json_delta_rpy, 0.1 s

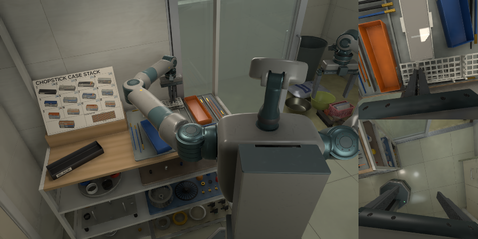R 469 -379 278, 0 0 -100, 0 -100 0, 128. L 720 396 89, 1 1 -100, -33 94 1, 5. Base. Camera -570 186 951, 78 11 -61, 8 -99 -7

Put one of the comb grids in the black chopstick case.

{"right": {"position": {"x": -0.4, "y": -0.1, "z": 0.1}}, "left": {"position": {"x": -28.7, "y": 1.7, "z": 0.3}, "rotation": {"roll": 0.2, "pitch": -0.1, "yaw": 1.1}, "grip": 0.00}}
